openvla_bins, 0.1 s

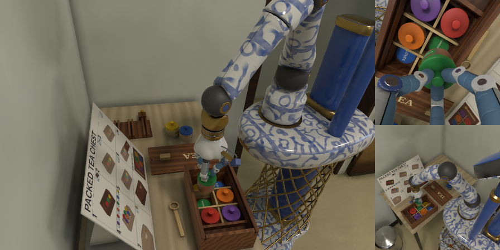R 58 140 810, -4 79 61, -99 7 -16, 9, tips 0 -13 146, 12 7 146, -10 5 145. Base. Camera 759, 5 -79 -60

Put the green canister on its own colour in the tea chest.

128 128 128 128 128 128 0 128 128 128 128 128 128 128 128 128 128 128 128
